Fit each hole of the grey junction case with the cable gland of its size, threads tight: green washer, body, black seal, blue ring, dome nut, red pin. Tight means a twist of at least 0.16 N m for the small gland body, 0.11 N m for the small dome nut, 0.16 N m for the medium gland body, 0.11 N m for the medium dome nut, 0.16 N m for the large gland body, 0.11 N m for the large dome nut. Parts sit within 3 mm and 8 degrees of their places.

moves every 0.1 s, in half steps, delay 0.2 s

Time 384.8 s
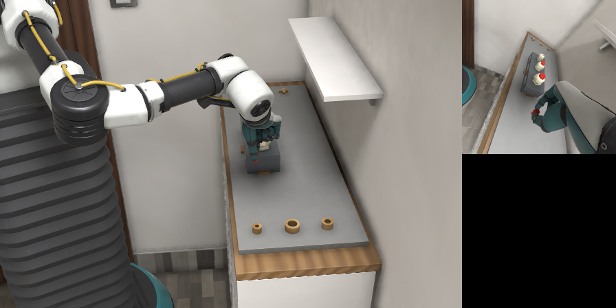C533 R506666508500600499526501596001t515535624i516559625m507544564r490541557l478541552e428609456

R504478616500528498500
R505484620500528498500
R505492618500528498500
R505496618500528500500
R505498618500528500500
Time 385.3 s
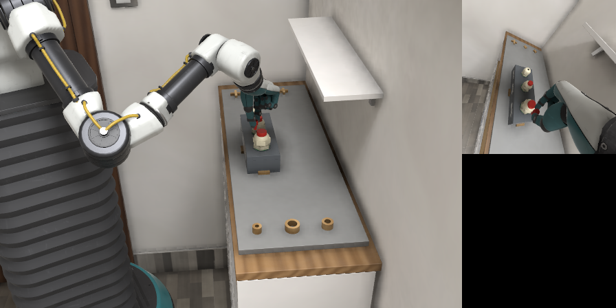C533 R507660536501600500547500588002t515535624i516559625m507545563r490543556l478542551e431638479

R504500616498526500500
R502504615498526499500
R501514600498522499500
R501524584498520499500
R500532553
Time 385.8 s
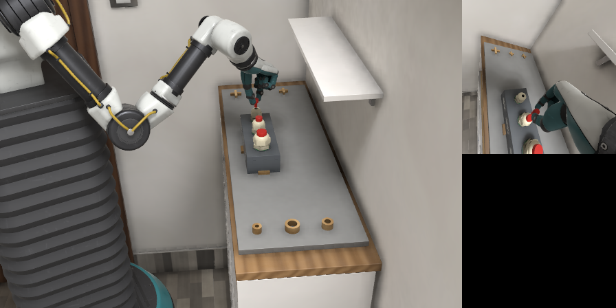C533 R509660564500600500566500575002t515535624i516559625m507545563r490543556l478542551e431654524

R498534527500506498500
R497524507
hold
hold
hold
